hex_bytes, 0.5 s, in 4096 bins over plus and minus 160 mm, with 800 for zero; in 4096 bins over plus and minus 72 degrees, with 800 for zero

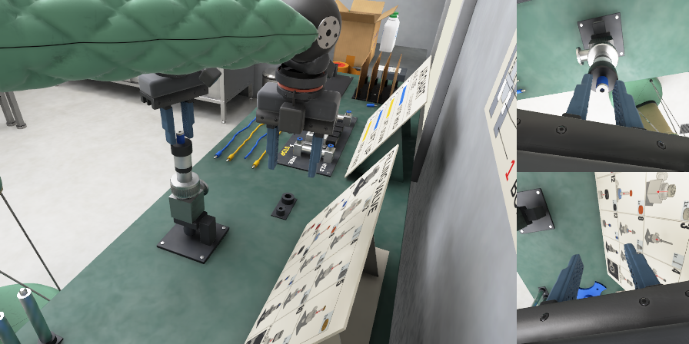R 63 313 491, 0 100 0, 95 0 -32, 54. L -139 333 620, 0 100 0, -73 0 -68, 28. Camera 1378, 2 56 83, 100 -3 0

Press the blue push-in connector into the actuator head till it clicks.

8008008008008008008307DF808688800800800BFC
